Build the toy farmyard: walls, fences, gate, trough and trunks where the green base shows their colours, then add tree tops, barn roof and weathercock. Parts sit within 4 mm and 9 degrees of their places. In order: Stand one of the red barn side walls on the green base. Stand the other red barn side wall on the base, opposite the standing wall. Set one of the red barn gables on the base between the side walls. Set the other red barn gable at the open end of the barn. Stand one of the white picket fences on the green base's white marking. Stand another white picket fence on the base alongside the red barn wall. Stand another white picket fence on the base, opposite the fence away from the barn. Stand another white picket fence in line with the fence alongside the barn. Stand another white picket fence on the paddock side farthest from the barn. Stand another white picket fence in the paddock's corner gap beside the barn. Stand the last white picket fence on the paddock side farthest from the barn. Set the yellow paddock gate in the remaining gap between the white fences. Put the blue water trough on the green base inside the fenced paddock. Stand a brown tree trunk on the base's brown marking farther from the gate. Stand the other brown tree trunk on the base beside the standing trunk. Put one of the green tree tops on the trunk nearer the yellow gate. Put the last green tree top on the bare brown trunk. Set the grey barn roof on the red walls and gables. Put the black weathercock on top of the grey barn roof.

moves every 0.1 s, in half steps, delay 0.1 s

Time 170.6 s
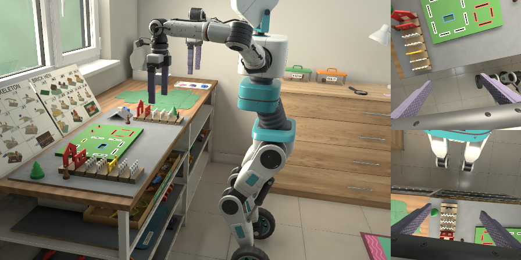C519 R501579701500600500475500403128e525531770 L469588596500600500525500597128e539522568

hold
B500500502
B499500508
B498500515
B498500523
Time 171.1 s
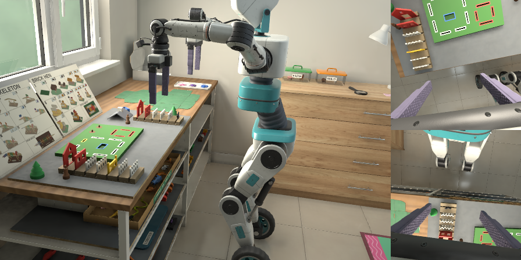C519 R501579699500600500476500403128e524531769 L470588594500600500523500597128e540522568

L501500498 B497500530
L501500498 B497500538
R501500498 B496500545
B495500551
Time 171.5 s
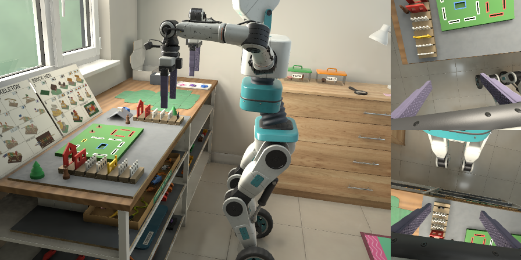C519 R502579690500600500486500401128e519531762 L482588582500600500514500599128e552522563

B494500556
L503500499 B494499562
B494499567
B493499571
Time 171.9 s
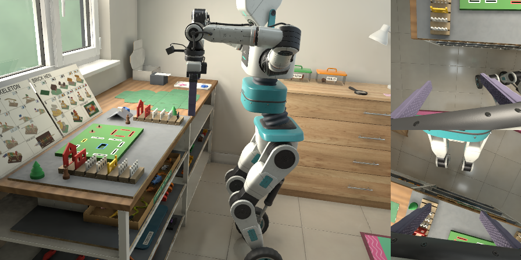C519 R506579673500600500504500400128e510531748 L505588563500600500496500600128e577522557

R501500498 B493500575
B493500578
B493500580
B492499581
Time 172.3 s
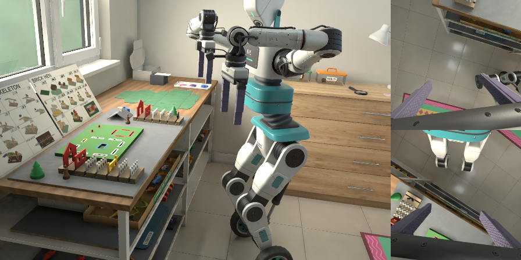C519 R515579652500600500527500404128e502531727 L540588546500600500473500596128e610522556

B492499583
B492499583
L502500499 B492500583
B492500581
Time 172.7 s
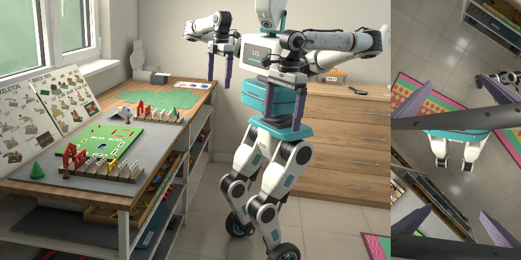C519 R530579634500600500550500413128e498531702 L581588536500600500450500586128e646522564

B492499579
B493499577
B493499574
L498500501 B494500569
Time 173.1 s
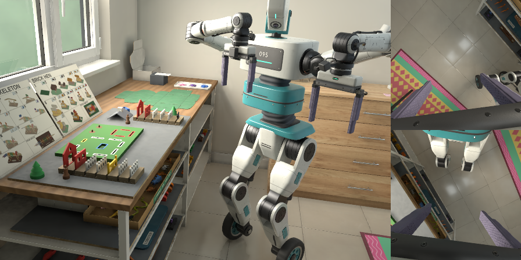C519 R549579620500600500569500428128e501531678 L621588537500600500430500572128e678522580

B494500564
B494500560
B495500554
B496500548
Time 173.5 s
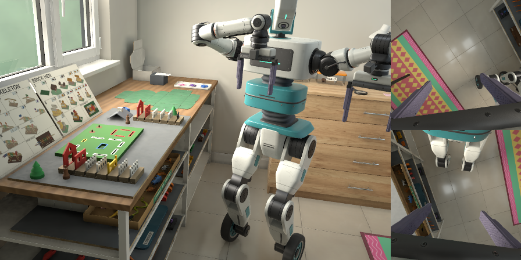C519 R566579612500600500582500443128e508531660 L652588545500600500418500557128e701522599

R498500500 L498500498 B496500541
B496499535
B497500527
R498500500 B498500520
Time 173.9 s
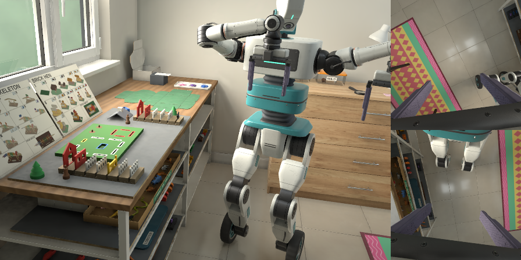C519 R577579609500600500588500453128e514531649 L671588553500600500412500547128e713522613

B499500512
L496500500
L496500500 B505500499
B514500494
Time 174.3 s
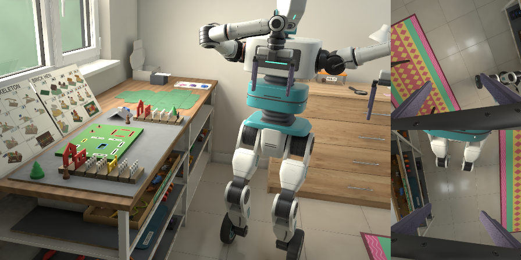C519 R579579608500600500590500456128e516531645 L675588555500600500410500544128e716522618

B523500490
B532500486
B541499483
B549499479
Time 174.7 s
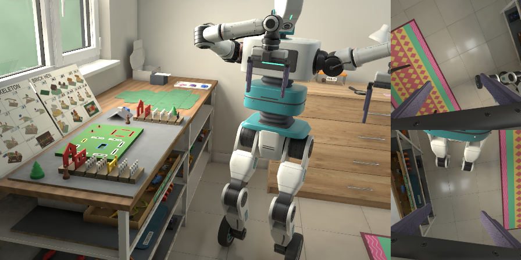C519 R571579599500600499588500453128e511531640 L665588543500600500412500547128e710522606

B555499476
L498500498 B560499474
R498500500 B564498473
B567498471
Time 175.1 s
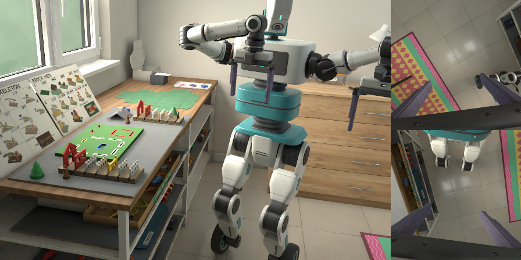C519 R552579580500600500584500446128e496531626 L641588517500600500416500554128e692522579

B568498470
B568498470
B567498471
B564498473
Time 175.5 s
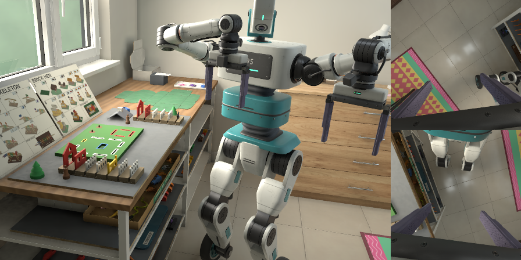C519 R527579560500600500579500439128e476531611 L610588488500600500421500561128e667522546

B560499474
B555499476
B549499479
B542499482
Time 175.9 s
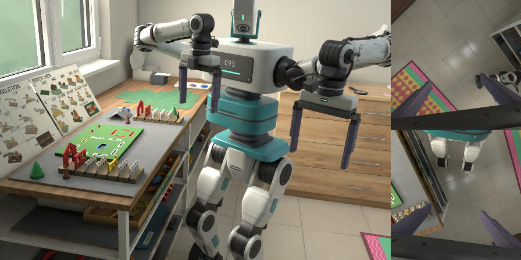C519 R505579544500600500574500433128e456531598 L582588466500600500426500567128e642521518

L502500501 B533499485
B524500489
B515500494
B506500497
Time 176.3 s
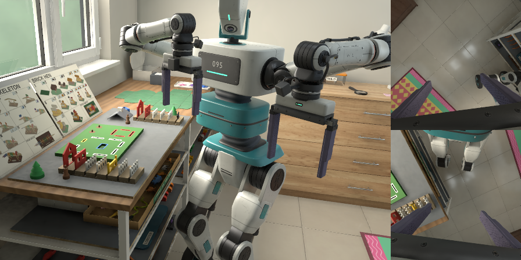C519 R492579536500600500571500430128e445531592 L566588456500600500429500570128e626522503

B501500495
B499500488
B500500480
B500500471
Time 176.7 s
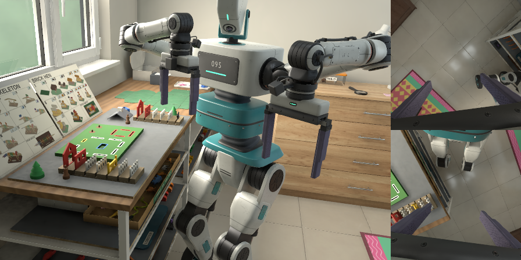C519 R490579538500600500569500428128e444531593 L562588455500600500430500572128e623522501

L498500501 B501500463
L498498501 B501500455
B500500448
L497500499 B500500442
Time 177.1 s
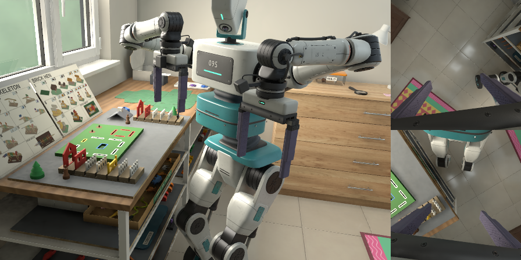C519 R482579545500600500560500420128e442531604 L543588454500600500440500580128e611522493

B500500437
L498500501 B500500431
R498500501 B500500427
R499500503 B500500423
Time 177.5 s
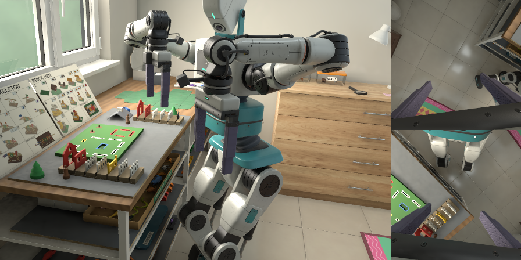C519 R470579560500600500543500410128e443531625 L512588459500600500457500590128e587521483

B500500421
B500500419
B500500419
B500500418
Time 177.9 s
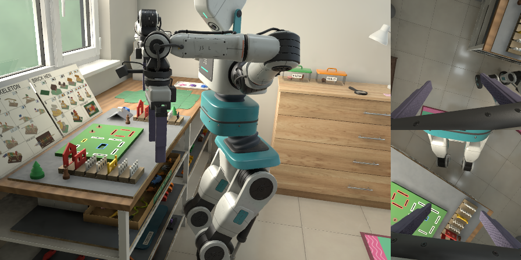C519 R460579580500600500520500402128e449531650 L476588472500600500480500598128e555521478

B500500419
B500500421
B500500425
B500500428
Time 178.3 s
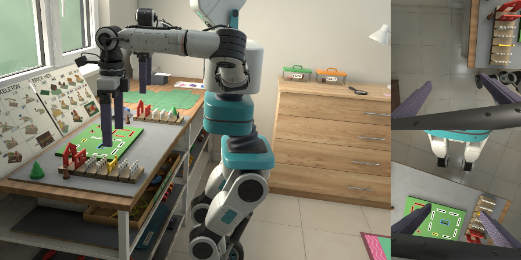C519 R455579603500600499496499400128e462531673 L445588494500600500504500600128e523521480

B500500432
B500500437
B500500444
B500500450
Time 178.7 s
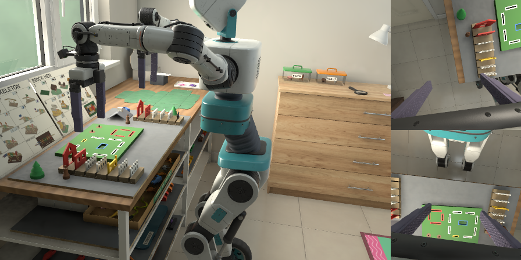C519 R456579622500600499476499403128e477531689 L424588517500600500524500597128e496521488

R500500498 L500500498 B500500457
B500500465
B500500473
L500500498 B500500481
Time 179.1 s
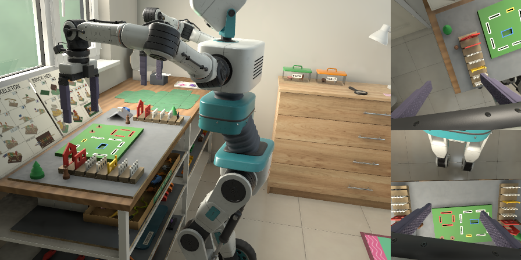C519 R458579633500600500464499407128e488531698 L413588533500600500536500593128e481521496

B500500490
R498500498 L502500498
hold
hold
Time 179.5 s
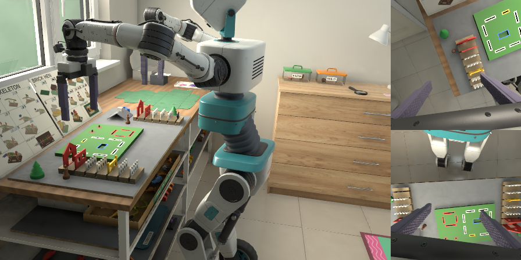C519 R458579635500600500462500408128e492531700 L412588536500600500538500592128e477522499

hold
E499500
E484502
E455507
E422512
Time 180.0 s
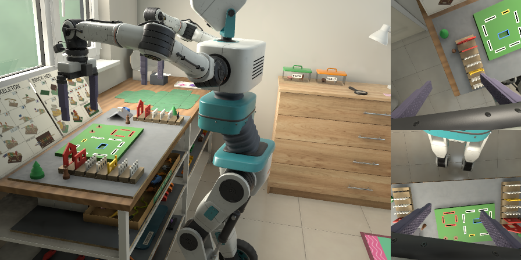C519 R458579635500600500462500408128e491531700 L412588536500600500538500592128e477522498

E398516
E391517
E405514
E436510
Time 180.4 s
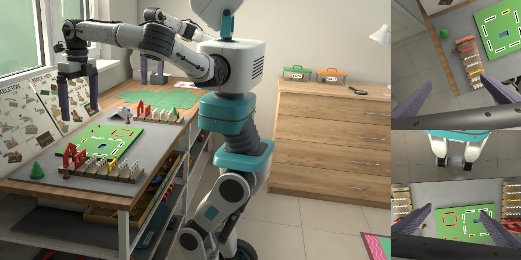C519 R458579635500600500462500408128e491531700 L412588536500600500538500592128e477522499

hold
hold
hold
hold
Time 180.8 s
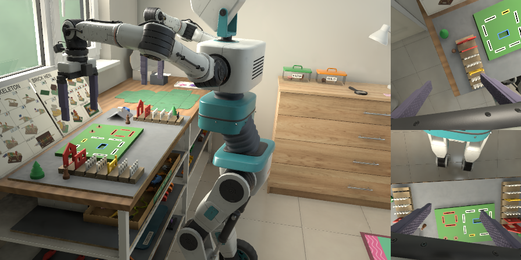C519 R458579635500600500462500408128e491531700 L412588536500600500538500592128e477522499

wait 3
L499500498
L502500495
L501502490
L503504485503502501500
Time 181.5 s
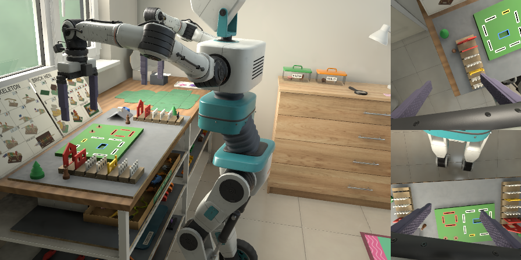C519 R458579635500600500462500408128e491531700 L412588535500600500538500592128e477522498

L503504480e513512486
L504506475504502500500e514510488
L505510472504504500500e516516484
L507514471504506500500e517524481
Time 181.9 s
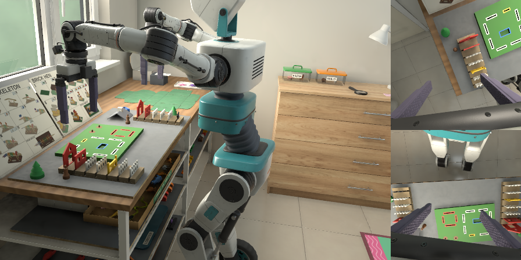C519 R458579635500600500462500408128e491531700 L412589531500600502539498592128e480525495

L508518473506508499500e514530481
L508522477506508499500e513534482
L507526480508510498500
L508530486509514500500
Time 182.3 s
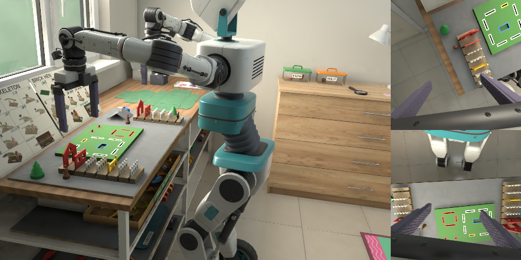C519 R458579635500600500462500408128e491531700 L414592525500600507544493589128e483531491

L508532493509518500500e508544486
L506534503509520500500e500548491
L504536511510522497500e493552495
L500536521511526499500e486550499
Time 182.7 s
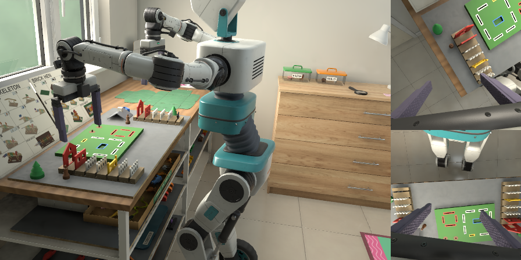C519 R458579635500600500462500408128e491531700 L416599524502599515555487582128e484541488

L496534530509530500500e478550505
L493532538507534501500e472550511
Re500502500 L491528546505534502500e469542515
L488520550505536504500e466534517
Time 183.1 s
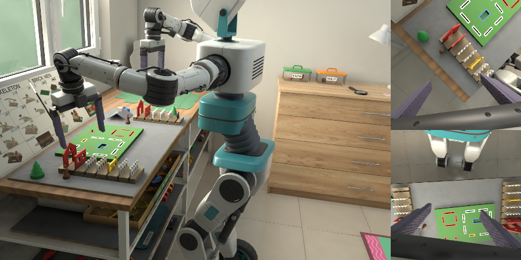C519 R458579635500600500462500408128e491531700 L415607530507598521572481567128e480552489

L484512554504540507500e461526521
L484508554501540506500e459516525
L480500552499538507500e456508528
L480494552498538508500e457502530
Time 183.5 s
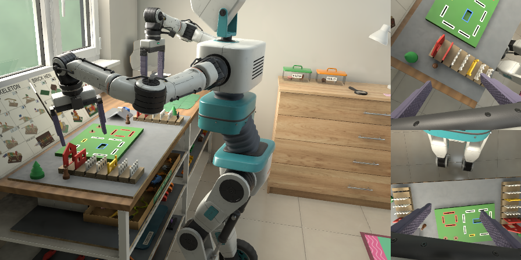C519 R458579635500600500462500408128e491531700 L412610542509597521589482543128e472558494

L480490547496538509500e460500531
L480486543495536507500e463492529
L482484537493532508500e464488531
L482478533491530509500e468486529
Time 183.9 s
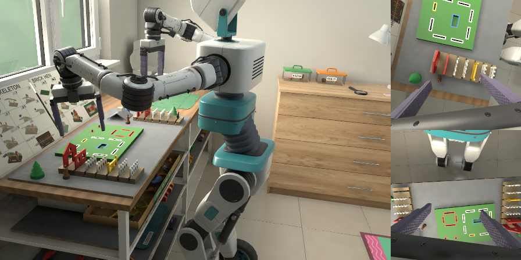C519 R458579635500600500462500408128e491531700 L407608552509598515598489516128e463558501

L484478529491528509500e474478523
L483478523491526509500e478478521
L484478520491522509500e481482520
Re500500500 L488480516492518507500e485482518
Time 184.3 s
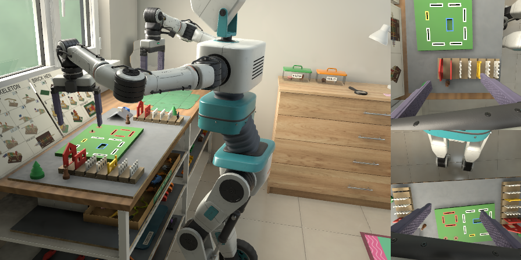C519 R458579635500600500462500408128e491531700 L403604558505600507600496495128e457554507

L490484510494514506500e486480517
L490486508494510506500
L494490506495508503500
hold
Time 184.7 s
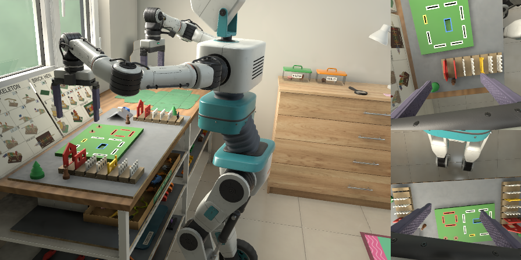C519 R458579635500600500462500408128e491531700 L401600561500600501599500483128e454550510

L498498501
hold
hold
hold
R499514514500506500460e509490513 L500510500501500502460
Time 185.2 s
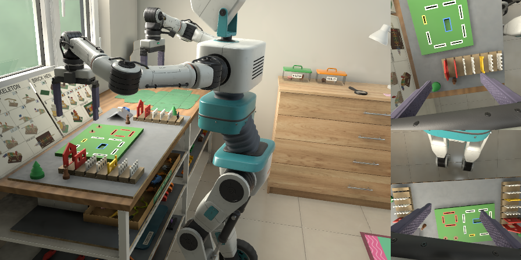C519 R458579635500600500462500408128e491531700 L401599561500600500598500482128e453550511

R495530532500514500460e516492530 L502520499501500502460
R489540559500526500460e521506548 L502528499500500500460
R484548579500536500500e525522557 L500532500
R482554596500542500460e532532567 L500536500500500500460
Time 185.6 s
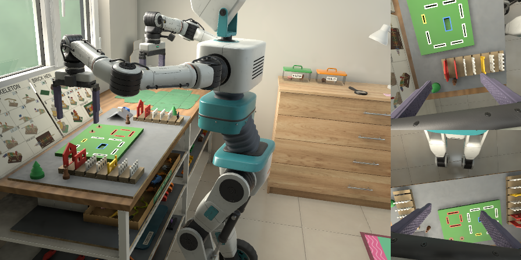C519 R457585642500600500452500412124e494531706 L401603561500600500598500481125e454551510

R481556606500546500460e539530567 L500536500500500500460
R481556611500550500460 L500538500500500500460
R481558611500550500461 L498538501501500502461
R482560608500548500500 L500540500
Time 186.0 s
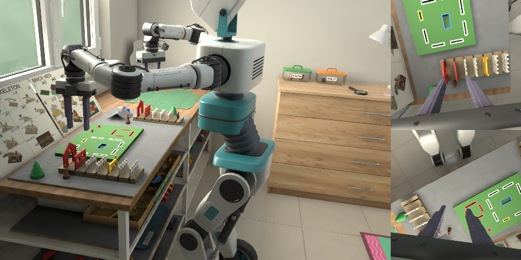C519 R453597664500600500425500434044e502537720 L401611561500600500598500481044e454553509

R480560609502548499500 L500540500
R479558612502550499500 L500540500
R480558609501550502500 L500538500
R482558608501548502500 L500538500e500504500
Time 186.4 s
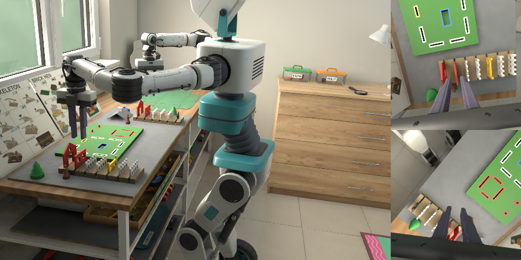C519 R448610688500600499406500466024e511545730 L401619561499600501598501481025e455556509

R481556606500548500500 L500538500e500502500
R481552602502546499500 L500534500
R485550588503540501500 L500528500
R487542564501528502500 L500514500
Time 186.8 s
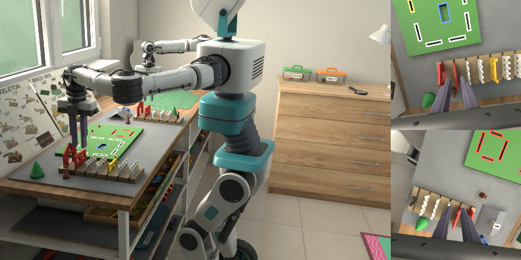C519 R444622711501600499400501502024e515551734 L401628561499600500598501481025e455557509

R493534541501518502500 L500504500
R496518518
R498506505
hold
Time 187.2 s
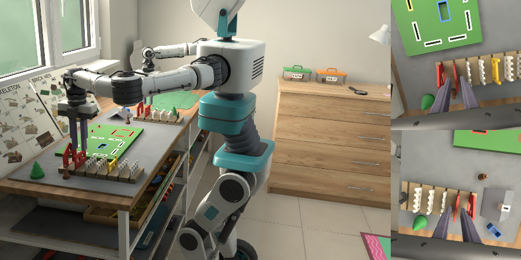C519 R442630721500600500402500517024e516555735 L401630561499600500598501481025e455558509

hold
hold
hold
R500498500
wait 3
L500512500499500498500
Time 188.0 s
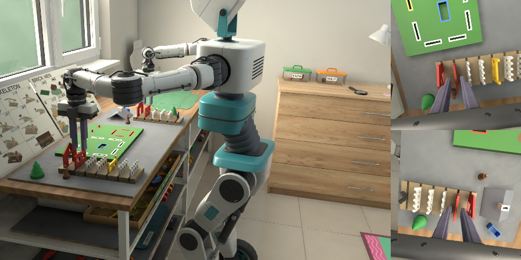C519 R442630721500600500401500517024e516554735 L401630561499600501598501481025e455558509

L500524500
L500534500
L500538500
L498536501
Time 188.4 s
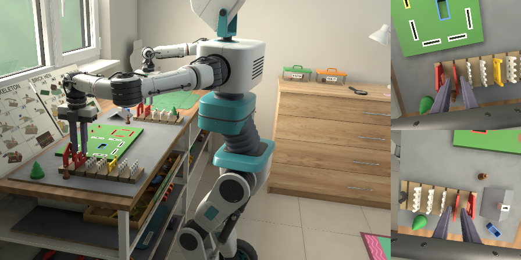C519 R442630721500600500401500517024e516554735 L401634561500600500598500481025e455559509

L500530500
L500520500
L500514500
L500508500
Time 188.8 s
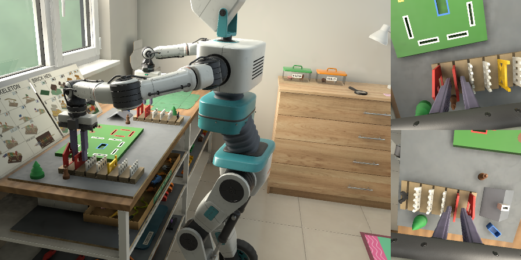C519 R442630721500600500401500517024e516554735 L401640561500600500598500481025e454561510

hold
hold
L500500500500500500476
hold
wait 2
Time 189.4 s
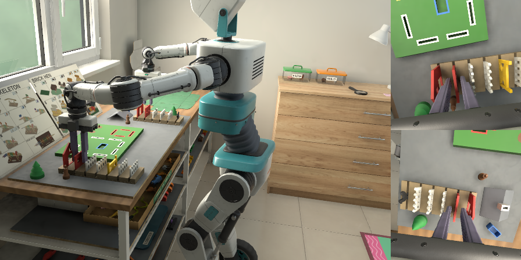C519 R442630721500600500401500517024e516554735 L401642561500600500598500481025e454562510

hold
hold
hold
hold
L500486500
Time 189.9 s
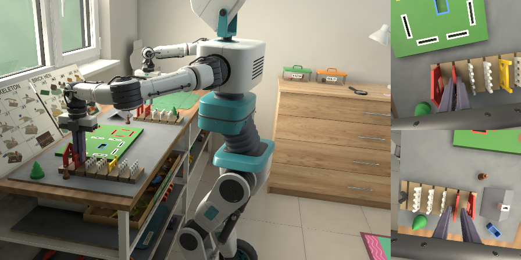C519 R442630721500600500401500517024e516554735 L401642561500600500598500481006e454562510

L500470500
L500460500
L501456502500498500500
L503454514500492500500
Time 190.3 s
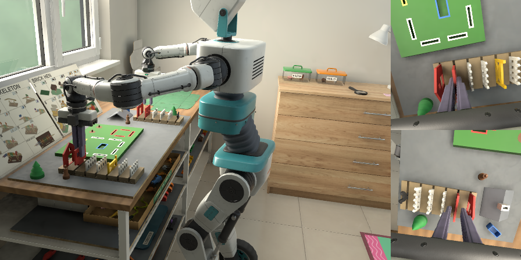C519 R442630721500600500401500517024e516554735 L401635561500600500598500482006e455560510

L506454528500484500500
L513460552500470500500
L519464576500458500500e472486536
L523472592499450498500
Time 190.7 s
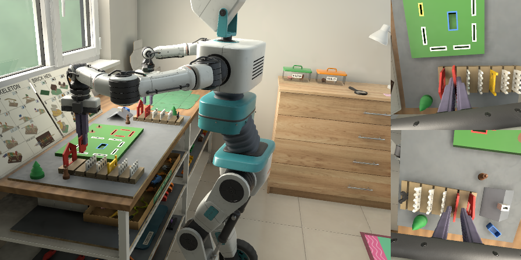C519 R442630721500600500401500517024e516554735 L403626570499600500600501499006e453558512

L525482600499444498500
L527496604500440500500
L525506605503440501500
L525516605503440501500
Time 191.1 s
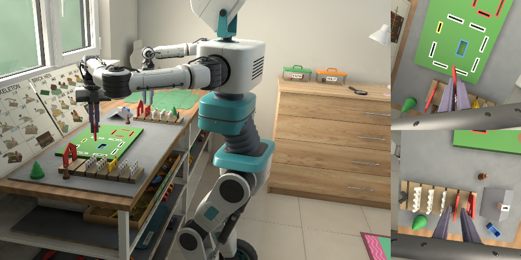C519 R442630721500600500401500517024e516555735 L408623592500600499592501540006e445557524

L525522605502440499500
L525524605500440500500e477508583
L524524603500440500500
R500500500 L524526603501442502500
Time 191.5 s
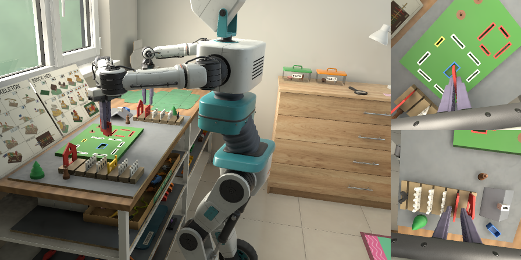C519 R442629721500600500401500517024e516554735 L413627615500600499565501576006e438560542

L526528602503442501500
L525526596503446501500
L521522584502452499500
L513520561500464500500
